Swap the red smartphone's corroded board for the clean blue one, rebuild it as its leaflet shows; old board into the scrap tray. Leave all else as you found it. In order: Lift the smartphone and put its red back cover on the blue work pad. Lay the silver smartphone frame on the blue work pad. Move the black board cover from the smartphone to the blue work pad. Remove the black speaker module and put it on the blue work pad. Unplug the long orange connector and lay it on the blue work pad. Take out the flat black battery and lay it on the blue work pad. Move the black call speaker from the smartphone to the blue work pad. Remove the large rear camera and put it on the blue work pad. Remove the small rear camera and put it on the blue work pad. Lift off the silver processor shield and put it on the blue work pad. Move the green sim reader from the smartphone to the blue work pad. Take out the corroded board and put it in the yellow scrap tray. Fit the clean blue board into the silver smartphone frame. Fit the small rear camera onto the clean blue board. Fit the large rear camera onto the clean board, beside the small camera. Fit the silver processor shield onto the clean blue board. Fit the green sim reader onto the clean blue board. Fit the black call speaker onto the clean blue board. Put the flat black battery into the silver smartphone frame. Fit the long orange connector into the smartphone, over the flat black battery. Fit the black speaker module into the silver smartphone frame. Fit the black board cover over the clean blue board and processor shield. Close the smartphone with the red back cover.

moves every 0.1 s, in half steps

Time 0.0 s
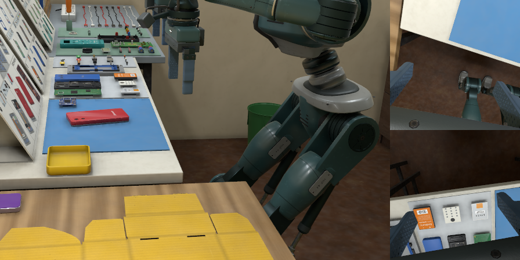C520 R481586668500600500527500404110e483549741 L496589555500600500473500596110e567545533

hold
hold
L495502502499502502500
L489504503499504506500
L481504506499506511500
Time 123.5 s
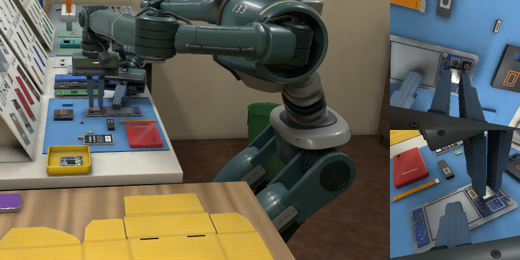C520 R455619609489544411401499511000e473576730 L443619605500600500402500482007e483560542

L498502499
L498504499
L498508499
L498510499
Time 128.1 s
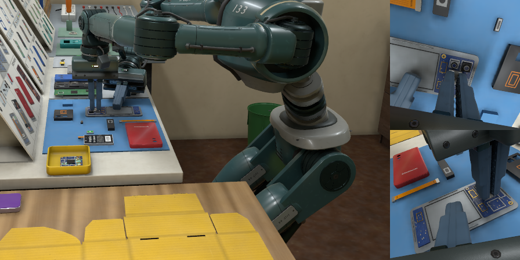C520 R455619609489544411401499511000e473576730 L443621605499600501401499484005e483561542

L500512500
L500504500
hold
L500504500
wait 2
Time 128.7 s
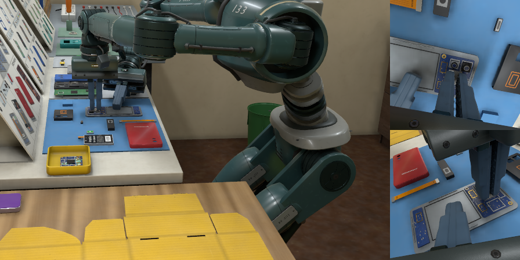C520 R455619609489544411401499511000e473576730 L443620605500600500401500484005e483561542

L500496500
L500488496
L499478478
L500476454500500500527
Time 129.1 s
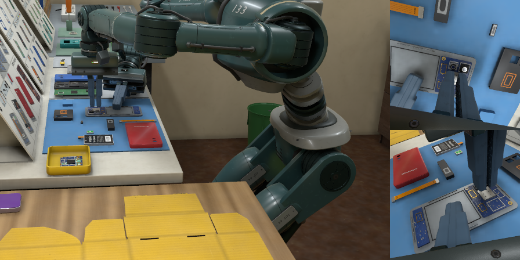C520 R455619609489544411401499511000e473576730 L443618603500600500401500484005e483559541

L501482422500498500500
L504490399
L505496389
L504500391500498500500
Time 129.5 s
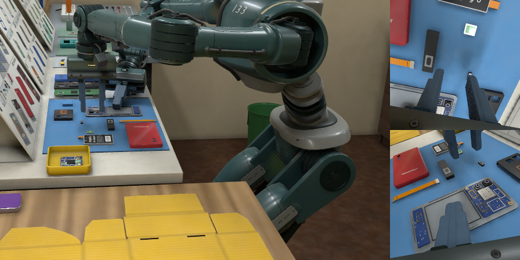C520 R455619609489544411401499511000e473576730 L444615581500600500402500483032e492558526

L503502408
L503504432
L502502461
L499502487
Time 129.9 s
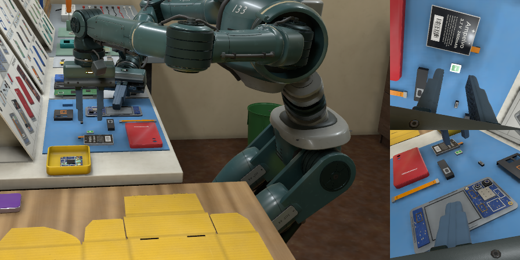C520 R455619609489544411401499511000e473576730 L445615569499600500402500482032e499559517

hold
hold
L497520501501500498489
L496534500
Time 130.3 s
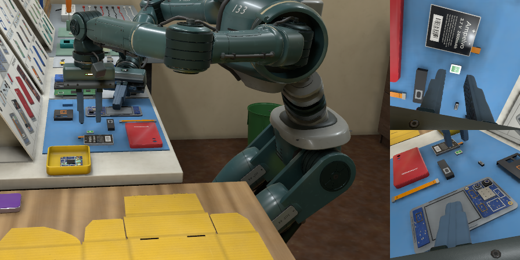C520 R455619609489544411401499511000e473576730 L445617569500600501402500482022e499560517

L498536499
L498528499
L498520499
L498512499
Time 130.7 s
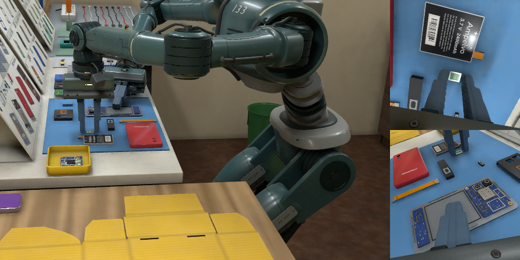C520 R455619609489544411401499511000e473576730 L445622569500600501402500482021e499563517

hold
hold
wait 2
L497502501498500499492
Le499492502
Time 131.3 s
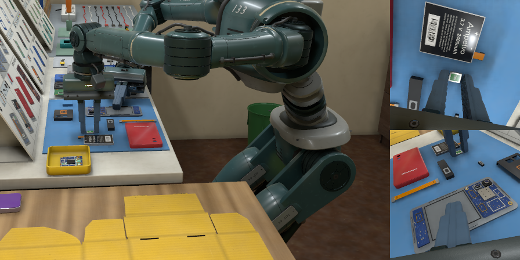C520 R455619609489544411401499511000e473576730 L445622569500600500402500482016e498563517

L498502499500500500500
hold
hold
L497498501
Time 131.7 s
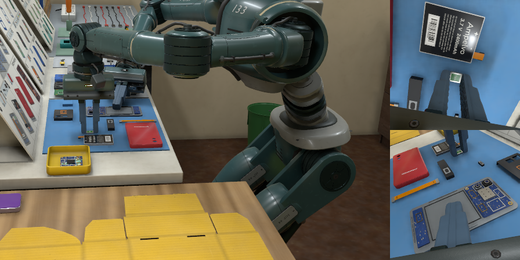C520 R455619609489544411401499511000e473576730 L445622569500600500402500482015e498562517

L498492504
L497484512
L496478524
L494476543
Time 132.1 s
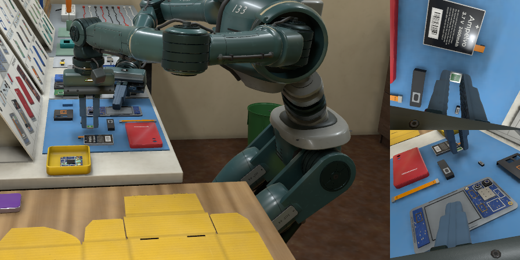C520 R455619609489544411401499511000e473576730 L445619571500600500402500482015e497561519

L493482560
L494488580
L493492591e458488562
L492498595e461488566
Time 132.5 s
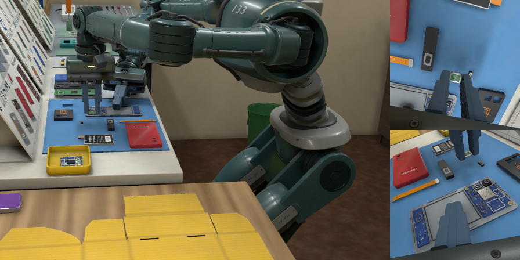C520 R455619609489544411401499511000e473576730 L444616585500600500402500482015e490559529

L491502592
L492506584500502500500
L493510571
L495516557
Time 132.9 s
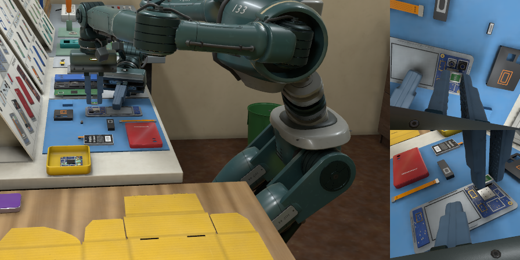C520 R455619609489544411401499511000e473576730 L442616605500600500401500483015e483558543

L496520540
L498516521
hold
hold
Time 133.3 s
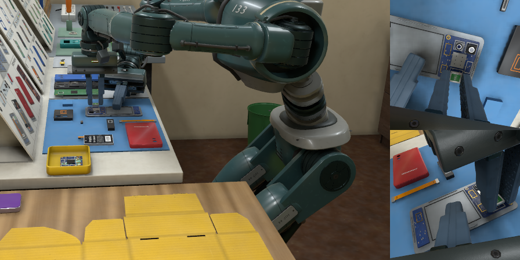C520 R455619609489544411401499511000e473576730 L442619611500600500401500483015e481560548

hold
L499506502509500495500
L500510504517500492500
L499510502512500492500
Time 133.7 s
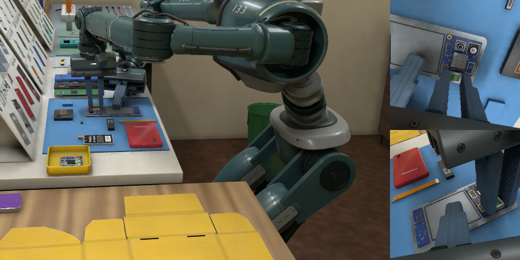C520 R455619609489544411401499511000e473576730 L442620611504600507402505483015e481562546

L497508501
L495506496
L492504492
L494506493491500505500
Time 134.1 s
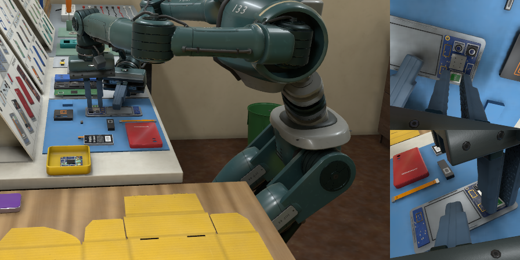C520 R455619609489544411401499511000e473576730 L441621611504600507402506483015e481563545

L497506497485500509500
L498504499488500508500
hold
hold
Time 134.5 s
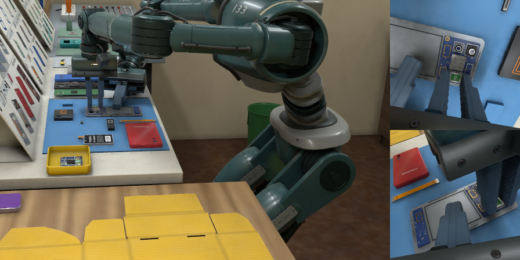C520 R455619609489544411401499511000e473576730 L441621610500600500401500483015e481561547

L499504502501500498504
hold
L497502501500500500500
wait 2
L498500499
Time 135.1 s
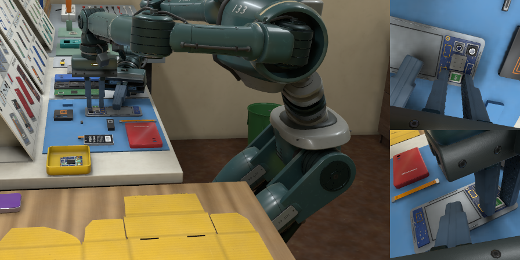C520 R455619609489544411401499511000e473576730 L441621611500600500401500483019e481561548

L498496499
L498490499
L498486499500502500500
L496484494500520500500
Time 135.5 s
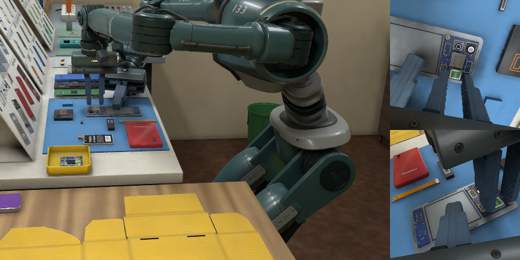C520 R455619609489544411401499511000e473576730 L441619611500600500401500484019e481560547

L496484485500542500512
L492486473500560500500
L490488463500568500500
L487492451500576500500
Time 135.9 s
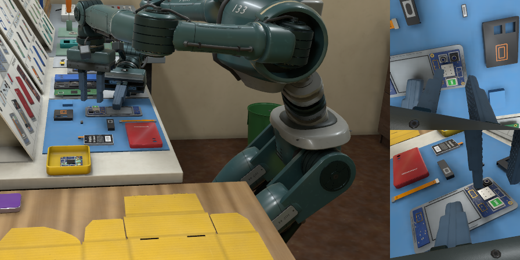C520 R455619609489544411401499511000e473576730 L440615604500600500404500529031e482559544

L485496443501584498500
L487500440501588498500
L486502442502588501500
L487502449502580501500
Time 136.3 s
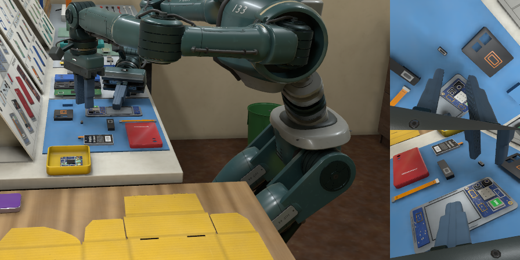C520 R455619609489544411401499511000e473576730 L438615593500600500435500576031e486560536

L487502455500574500500
L490504463500564500500
L493504471500554500500
L495502482500532500500
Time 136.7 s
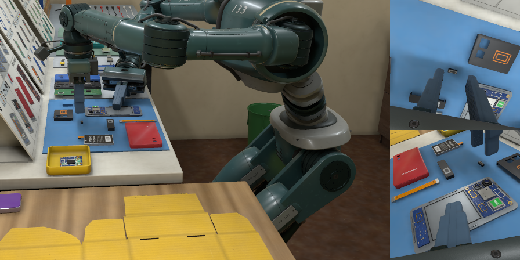C520 R455619609489544411401499511000e473576730 L436615584500600501480499598031e488562531

L496502494
hold
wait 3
L499502502
hold
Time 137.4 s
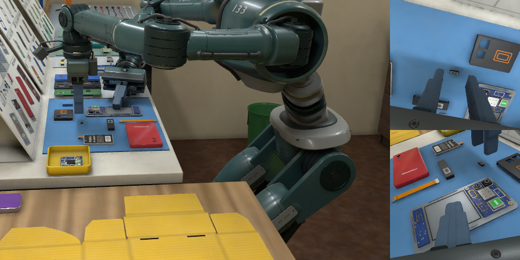C520 R455619609489544411401499511000e473576730 L436615584500600500482500598031e488562531

hold
hold
L498518499500500500488
L500534500
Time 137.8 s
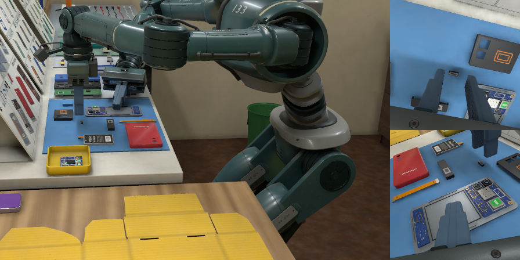C520 R455619609489544411401499511000e473576730 L436617585500600500482500598025e488562531

L500536500
L498526499
L498518499
L498512499
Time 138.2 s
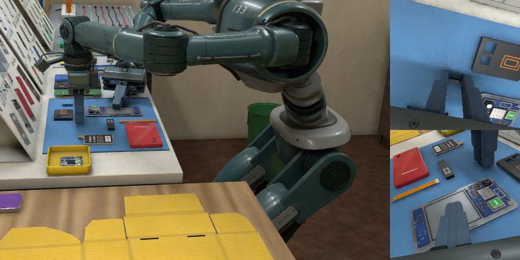C520 R455619609489544411401499511000e473576730 L436622584500600500482500598019e488565531

hold
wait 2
L498502499498500499493
hold
L498502499500500500500
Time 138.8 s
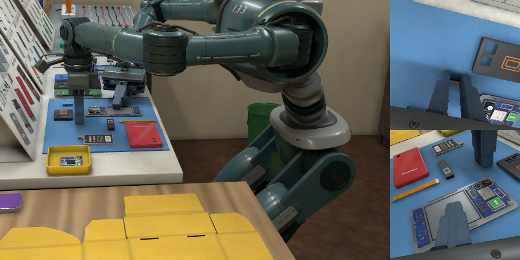C520 R455619609489544411401499511000e473576730 L436622584500600500482500598015e488565531

Le500492500
L497500501
L497496501
L500486509
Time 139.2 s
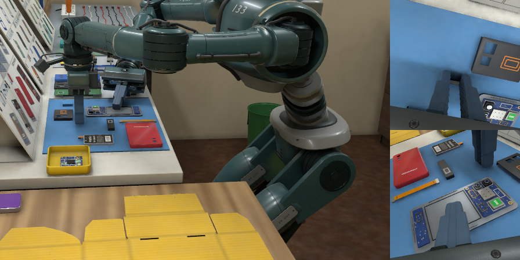C520 R455619609489544411401499511000e473576730 L436622585500600500482500598014e488564531

L500470524
L501468553
L502478581
L502498590501502498500
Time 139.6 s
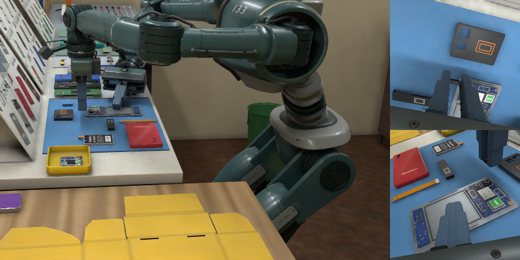C520 R455619609489544411401499511000e473576730 L437616595500600500482500598014e484561538

L503518573
L502524546
hold
L498504504
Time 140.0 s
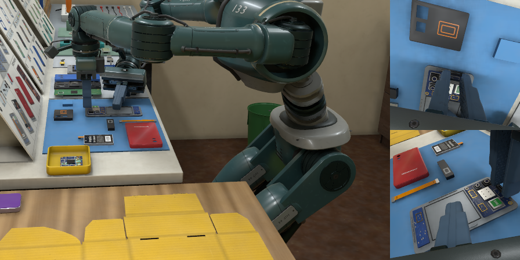C520 R455619609489544411401499511000e473576730 L437619606501600500483500598014e481563546

hold
hold
L496506500504500511500
L496510500508502521500
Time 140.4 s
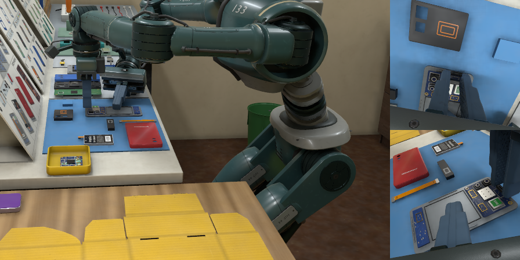C520 R455619609489543411401499511000e473576730 L437619606497600501483498598014e482563545

L496512498506502516500
L498510499
L503506499
L507504494499500497500
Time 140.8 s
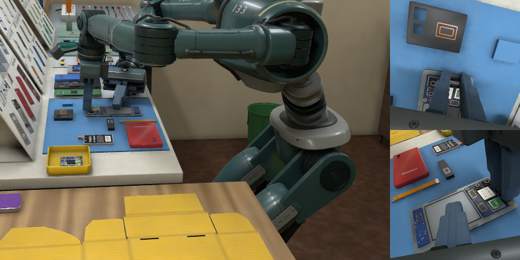C520 R455619609489544411401499511000e473576730 L437621606490599504484494599014e483563541

L504506495496500489500
L498506499493498482500
L497504501494500484500
hold
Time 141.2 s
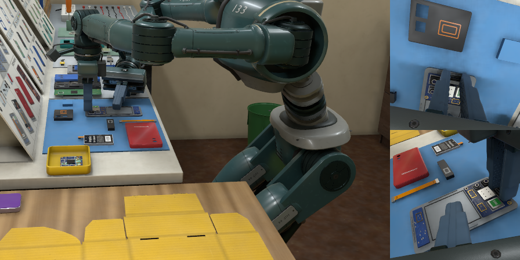C520 R455619609489544411401499511000e473576730 L438621606499600500483500599014e481564545

L497502501
hold
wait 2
L497502501500498500503
hold
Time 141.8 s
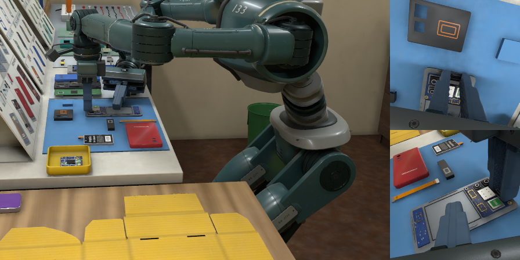C520 R455619609489544411401499511000e473576730 L437621606500600500483500599017e481564545

hold
L496496498
L498490499
L498484499
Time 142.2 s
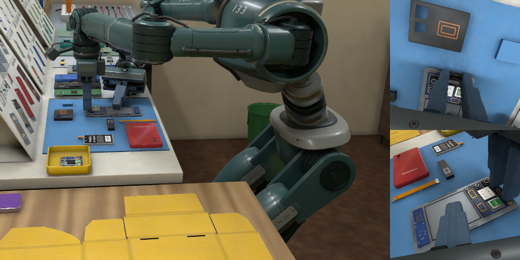C520 R455619609489544411401499511000e473576730 L437620606500600500483500598017e481563546

R500524504 L500482489
R498512504 L506480472
R498502504 L512484453501500498540
R499492502 L517488435500500500540
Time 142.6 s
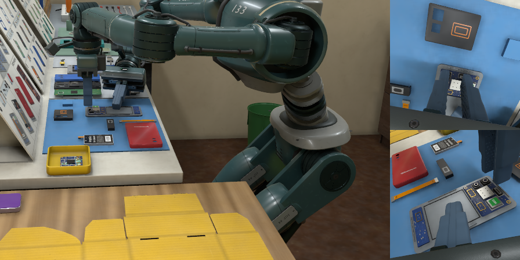C520 R455619610489546412401500512000e473575730 L439616600500600500483500598018e483561540

R499480508503498499500 L522492418498500499540
R495466517502494501500e505460509 L527496407498500499539
R487464536500490500500e525488533 L528498401
R482472557500488500500e547532549 L527500403
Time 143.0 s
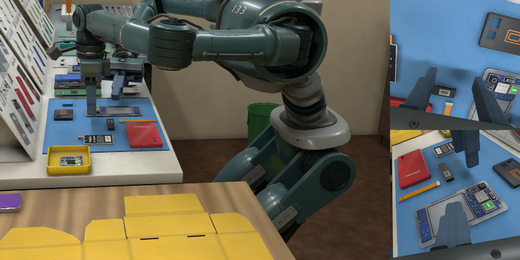C520 R454613614493547412400500508000e475570733 L444615581500600500483500598054e492561525

R482482571498486499500e554540552 L527500407
R483492569498486499500 L525502413
R488496554498488499500 L522502420
R492498529499492502500 L517502435
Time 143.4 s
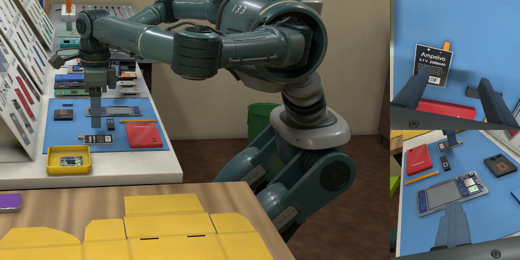C520 R450610627502546411400501498000e485576742 L450615563500600500483500598066e504561512

R498500510 L515502450
R500502500500500500500 L507502473
hold
L500502500
